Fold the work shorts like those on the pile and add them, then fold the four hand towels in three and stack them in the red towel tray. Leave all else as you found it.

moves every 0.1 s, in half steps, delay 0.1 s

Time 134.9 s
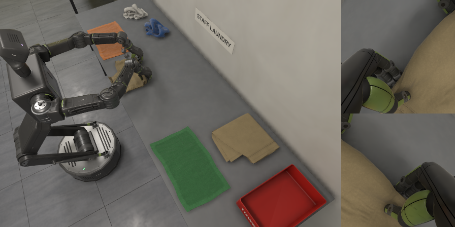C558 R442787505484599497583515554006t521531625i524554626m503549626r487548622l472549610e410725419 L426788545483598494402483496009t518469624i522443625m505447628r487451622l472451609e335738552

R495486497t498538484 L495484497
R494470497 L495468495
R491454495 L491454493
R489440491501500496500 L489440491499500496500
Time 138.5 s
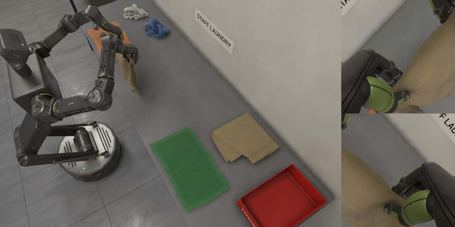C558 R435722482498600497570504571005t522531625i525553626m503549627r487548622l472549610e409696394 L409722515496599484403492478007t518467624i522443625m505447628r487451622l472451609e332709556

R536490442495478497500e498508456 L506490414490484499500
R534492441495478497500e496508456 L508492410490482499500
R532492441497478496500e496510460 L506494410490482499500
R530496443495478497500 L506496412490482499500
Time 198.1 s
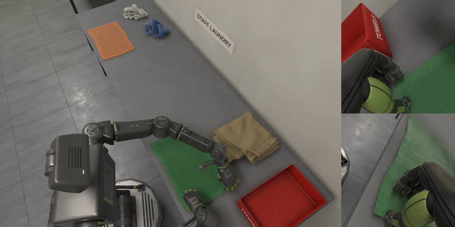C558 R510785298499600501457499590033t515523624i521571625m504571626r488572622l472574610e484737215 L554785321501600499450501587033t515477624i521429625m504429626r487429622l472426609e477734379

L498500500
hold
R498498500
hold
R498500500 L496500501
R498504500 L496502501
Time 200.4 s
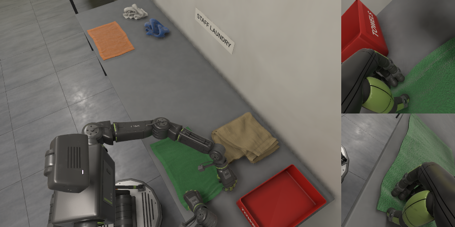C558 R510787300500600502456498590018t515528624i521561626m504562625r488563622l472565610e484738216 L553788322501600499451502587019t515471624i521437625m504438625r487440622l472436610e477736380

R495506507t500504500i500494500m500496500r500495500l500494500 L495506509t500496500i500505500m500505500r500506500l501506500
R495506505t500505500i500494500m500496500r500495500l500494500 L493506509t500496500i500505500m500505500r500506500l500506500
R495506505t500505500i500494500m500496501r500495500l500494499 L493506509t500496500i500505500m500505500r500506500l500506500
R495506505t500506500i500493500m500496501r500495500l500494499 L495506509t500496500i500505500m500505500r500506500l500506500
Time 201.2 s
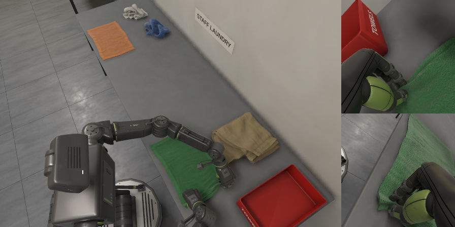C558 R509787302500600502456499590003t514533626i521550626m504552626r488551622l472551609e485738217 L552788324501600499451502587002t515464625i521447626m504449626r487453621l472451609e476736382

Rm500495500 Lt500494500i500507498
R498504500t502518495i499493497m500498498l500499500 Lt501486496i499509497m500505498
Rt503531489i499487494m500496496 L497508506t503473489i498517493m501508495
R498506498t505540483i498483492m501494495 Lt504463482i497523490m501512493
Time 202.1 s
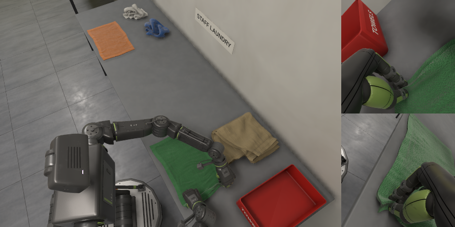C558 R509787302500600502456499590000t514536625i521550626m505550625r488547622l473549609e485738217 L552788324501600499450502587000t516464625i522449626m508451626r487453621l472451609e476736383

hold
R496498503 L497500505
R494492503498502500500 L495492507498500500500
R494484503 L495484509
R495478505496500501500 L495478509498500498500
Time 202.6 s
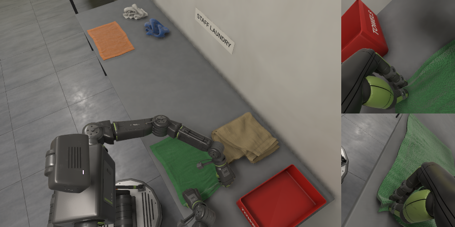C558 R509786302500600501457499590000t514536625i521551626m505550625r488547622l473549609e485738217 L552787325501600498450502587000t516464625i522449626m508450627r487453621l472451609e476736384

R493476507496500499500 L493472507496500499500
R491476509496500499500 L491472511496500499500
R489474512496500499500 L492474513495500497500
R490474514496500499500 L490474516494500497500
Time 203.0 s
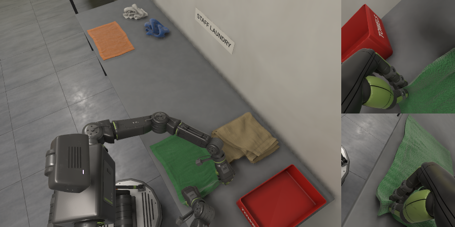C558 R508781304501600498457502590000t514536625i521551626m505550625r488547622l473549609e486735219 L551781327503600495451506587000t516464625i522449626m508450627r487453621l472451609e475735389

R487474520494500497500 L487474524494500497500
R483478525491500495500 L485476526494500497500
R488486518 L488486518494500497500
R495494507 L495494507
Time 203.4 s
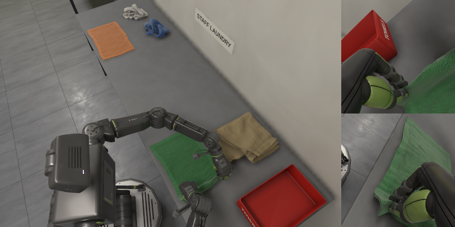C558 R506777308503600493457508590000t514536625i521550626m505550625r488547622l473549609e489732222 L549777331505599490451511586000t516464625i522448626m508450627r487453621l472451609e472735395

hold
hold
hold
hold
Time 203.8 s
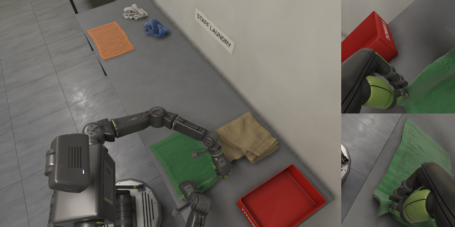C558 R506777308503600493457508590000t514536625i521550626m505550625r488547622l473549609e489732223 L549777331505599490451511586000t516464625i522448626m508450627r487453621l472451609e472735395

hold
R489484520494502497500 L486484518496502499500
R481472539489502495500 L477472536491502495500
R473472552489500493500 L471474551489500493500
R471484554489500493500e522474554 L469484553489500493500e463508556
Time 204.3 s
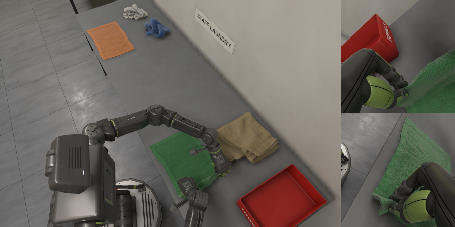C558 R504774312505599489458512590000t514536625i521550626m505550625r488547622l473549609e491730227 L547774334507599487452515586000t516464625i522448626m508450627r487453621l472451609e469736400

R471494553487500494500 L471492551489500493500e461512552
R472500548489500493500 L472500548487500494500e460518546
R474508546489500493500 L474510548487500496500
R474514546489500493500 L476514546489500495500
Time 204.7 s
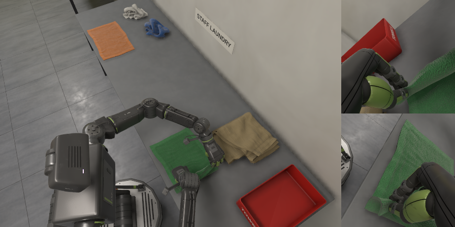C558 R498773324510597480458523588000t514536625i521550626m505550624r488547622l473549609e495724242 L540772347512597477452526584000t516463625i522448626m508450627r487453621l472451609e458740414

R476516542489500493500 L476516542489500495500
R479518537489500495500 L479518537489500493500
R482518531491500495500 L482518531491502495500
R485518524493500495500 L485518524492502497500
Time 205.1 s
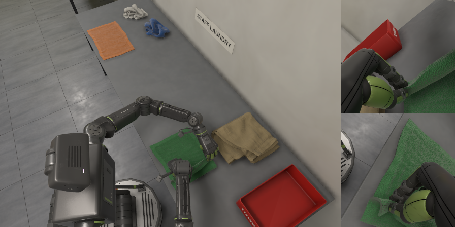C558 R493776333514595471460532586000t514536625i521550626m505550624r488547622l473549609e496724254 L536777355516594469454535581000t516463625i522448626m508450627r487453621l472451609e450745420

R488518518493500495500 L488518518494500497500
R490518514494500497500 L490518516494500497500
R491516509495500497500 L491514511494500497500
R491514509497500496500 L493514509495500497500
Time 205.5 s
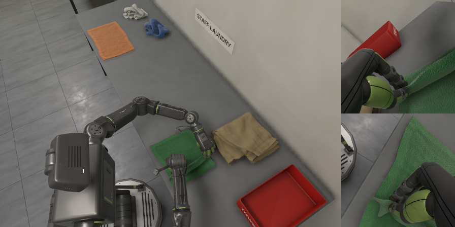C558 R491780337517593466461537584000t514536625i521550626m505550624r488547622l473549609e496724259 L534780359518592465455540580000t516463625i522448626m508450627r487453621l472451609e446748421

R493512507498500498500 L495512507
R495512505496500499500 L495510505498500498500
R496506503 L496506503
hold
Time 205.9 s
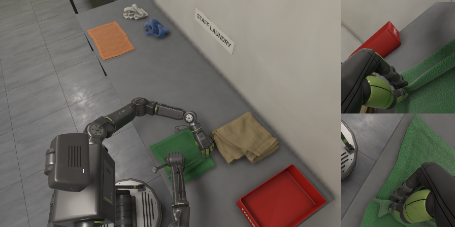C558 R490784339519591463461541583000t514536625i521550626m505550624r488547622l473549609e496725263 L533784361520590462456543579000t516463625i522448626m508450627r487453621l472451609e444751422

hold
hold
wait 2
R499498494 L499496494
hold
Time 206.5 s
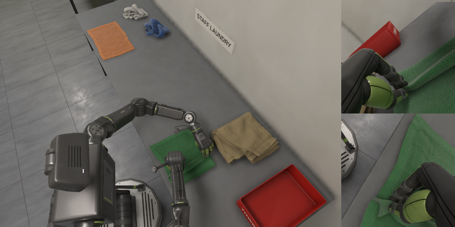C558 R490784339519591464461541583000t514536625i521550626m505550624r488547622l473549609e496725263 L533784361520590462455543579000t516463625i522448626m508450627r487453621l472451609e444751422

hold
hold
Lt503465483i496521490m497511494
Rt504526489i499489495m499498498r499504500l499505501 Lt502475489i498514494m496506496r500495501l499496501
Rt502507496i500505500m499508500r500509500l499510501 Lt500494496i498498498m496495498r499487501l499490501
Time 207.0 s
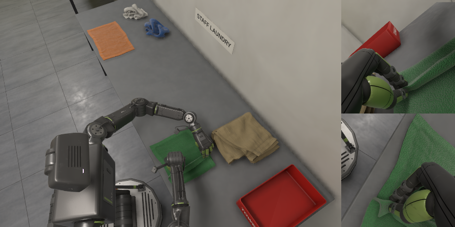C558 R490784338519591464461541583000t514536625i520551626m505550624r488548622l472550609e496725262 L533784361520590462456543579000t516463625i524448626m508449627r487452621l472450609e444751422

Rt501494499i500513500m499511500r500518500l499516500 Lt499507499i498488499m497489498r499484500l500483501
Rt501490500i501514500m500513501r500516501l500512500 Lt499511500i498486500m499486500r501490500l501485500
Rt501488501i501513499m500511501r500510500l501506499 Lt500513501i498487499m499487500r501491500
Rt500494501i500506500m500506501l501505499 Lt500506501i499494500m499493500r501495500l501496499
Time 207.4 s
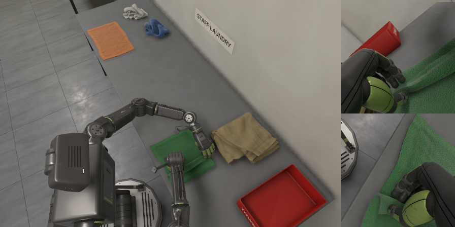C558 R490784338519591464461541583021t515529624i521565626m504564625r488566622l472564610e496725262 L533784361520590462456543579021t515471624i521435626m504436626r487437622l472433610e444751422

Rt500499500i500501499 Lt500501500i500499500m500498500
Ri500498500
Rm500499500
Li500501500m500501500
hold
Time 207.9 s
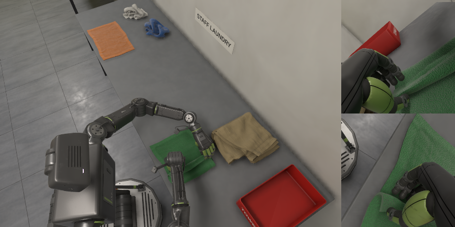C558 R490784338519591464461541583023t515528624i521566625m504566625r488566622l472568609e496725262 L533784361520590462456543579023t515472624i521434625m504434625r487434622l473432609e444751422

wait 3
R498500498506500503500 L497500496504500501500
R497500496511500505500 L497502496509500505500
R499502494513500506500 L499502494513500506500
R499502494513498506500 L499502494513500506500
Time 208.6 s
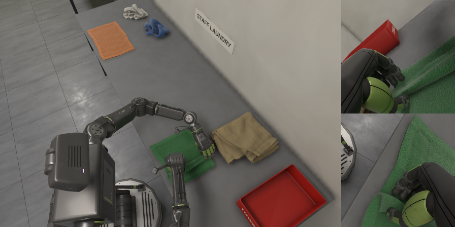C558 R490784338516593468460536585023t515528624i521566625m504566625r488566622l472568609e496728259 L533784361518592465455539580023t515472624i521434625m504434625r487434622l473432609e445749421

R499502496515500508500 L499502496513500506500
R500500498515500508500 L497502496515498508500e514476500
R499502496515500508500e498514472 L497500496517498508500
R497502496517500508500 L500500498517500508500
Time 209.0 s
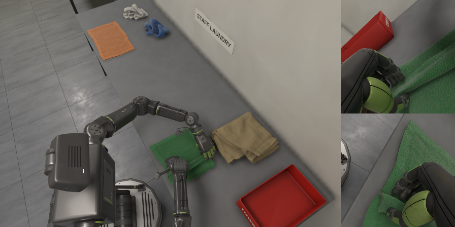C558 R490785338511597477459525587023t515528624i521566625m504566625r488566622l472568609e495731254 L533786360513596474453529583023t515472624i521434625m504434625r487434622l473432609e448746421

R497500496519500509500 L499500496518500510500
R499498496520498511500 L499498496519500509500
R498500498519498509500 L496498501519500509500
R495498505521500509500 L495498505520500511500
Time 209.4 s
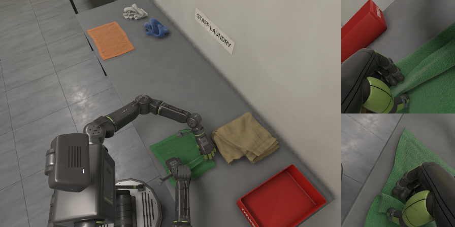C558 R490786338504599491457510590023t515528624i521566625m504566625r488566622l472568609e494735248 L533786361507599488451514586023t515472624i521434625m504434625r487434622l473432609e452742420

R490498516520500511500 L490498514520500511500
R487498524520500511500 L485498522519500509500
R485498526518500510500 L484498527519500509500
R485496524517500508500 L485498526518500510500
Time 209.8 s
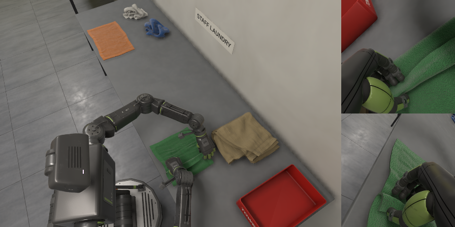C558 R488785343496600508457491590023t515528624i521566625m504566625r488566622l472568609e492743245 L530786365498600504451495587023t515472624i521434625m504434625r487434622l473432609e455736419

R485498522517500508500 L485498522517500508500
R487498520515500508500 L487496520515500508500
R488496518513500506500 L489496520513500508500
R488496518511500507500 L489496520511500507500
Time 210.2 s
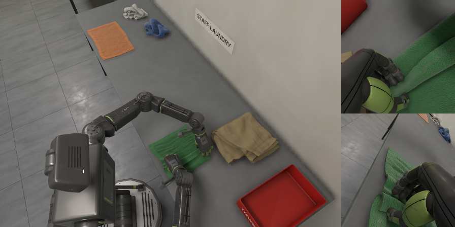C558 R485785348490598518457479588023t515528624i521566625m504566625r488566622l472568609e491747246 L527785370492599515451483586023t515472624i521434625m504434625r487434622l473432609e455734419

R488496518509500505500 L488496516509500505500i499500500
R488496516506500503500 L488496516506500503500
R490494514504500501500t500501501 L490494516504500501500
R492494513504500501500 L492492513504500501500
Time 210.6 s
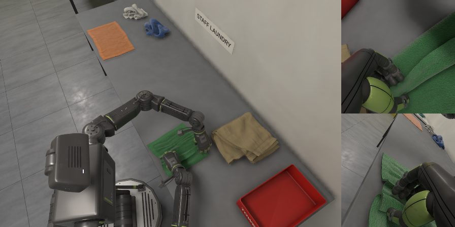C558 R482784353486596525458472586023t515528624i521566625m504566625r488566622l472568609e490750248 L525785375488597522452475584023t515472624i520434625m504434625r487434622l473432609e454732420

R492494513504500501500 L491492511504500501500
R491494511504500501500e501498508 L491494509504500501500
L495494505i501500500
Rt500500499 L498496500
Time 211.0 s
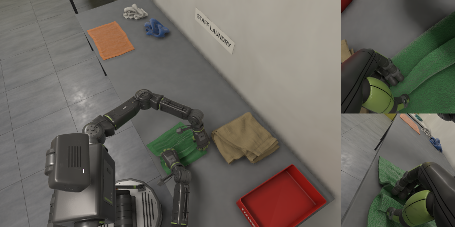C558 R481783356486595527459469586022t515528625i521566625m504566625r488566622l472568609e490751249 L523784378487596524452473584023t515472624i520434625m504434625r487434622l473432609e453732421

hold
Rt500499499
R498496500t500501500r500496500l500496500 L498496498t500497500i500503500m500503500r500503500l500503500
R495486505t500507499i500497500m500498500r500494500l500494500 L494486503t501493499i500504499m500502499r500506500l500506500
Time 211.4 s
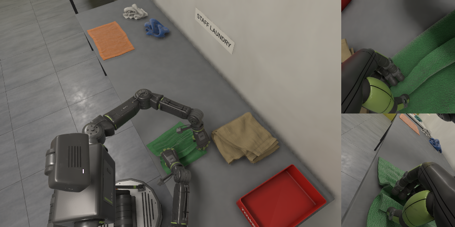C558 R481783356485595527459469586022t515528624i521566625m504566625r488566622l472568609e490750249 L523784378487596524452473584023t515472624i521434625m504434625r487434622l473432609e453731421

R493474509t500502500r500498500l500498500 L493474507t500497500i500503500m500502500r500503500l500502500e495486507
R490464514t501508498i500495499m500497499r500496500l500497500 L490464514t501492498i500505499m500503499r500505500l500505500e489480512
R486462518t500499500i500499500m500499500r500499500l500500501 L487460520t500502500i500499500m500499500r500499500l500499500
R481470525498498498500r500502500l500502500 L482470527498498498500t500502501i500499500m500500501l500498500
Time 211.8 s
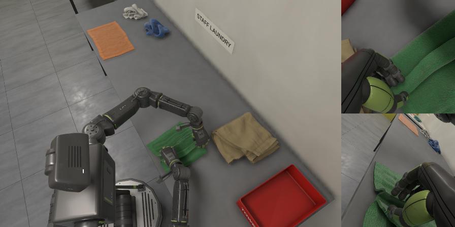C558 R479778359486595528459469586013t516534623i521562625m504563625r488561622l472563609e491747253 L522778381487596524452473584012t516466623i521439625m504438625r487439622l472437609e451728424

R476482532493496495500t499496501 L477480536493494495500m500499501l500497500
R471492538487492492500i500501500l500502500 L468490547489492493500
R463496541484490490500 L459496556484490490500
R455500543484488488500 L454502561482488488500
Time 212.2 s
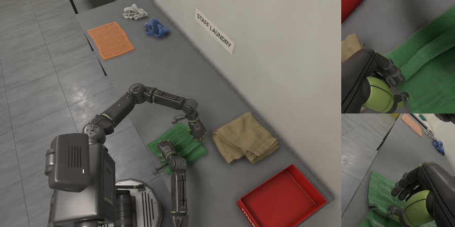C558 R474775366488597520454477585017t515531624i521563625m504563625r488564622l472566609e493741265 L516775390491598518448480583017t515469625i521437625m504437626r487437622l472435609e439728432

R451504541484488488500e498454573 L450504563484486490500
R450506535484488490500e496446569 L450506561485488492500
R454508531484490490500e489458564 L451506557487490492500
R459508526489492491500e484478559 L458508548489492491500
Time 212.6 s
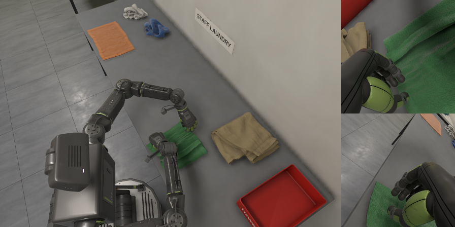C558 R464776375495600507445491583017t515531624i521563625m504563625r488564622l472566609e491732280 L506776403497600505439494579017t515469625i521437625m504437626r487437622l472435609e420728439

R464508519491494493500 L463508539491492493500
R474508514493496495500 L470506530494494497500
R479506511495496497500 L477506523495496497500
R489502506 L488502512
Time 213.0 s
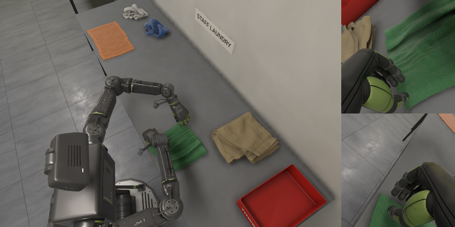C558 R458778379500600500441500581017t515531624i521563625m504563625r488564622l472566609e488730288 L499778412501600499435502576017t515469625i521437625m504437626r487437622l472435609e410727441

L496498503
hold
hold
R500504498 L499506496
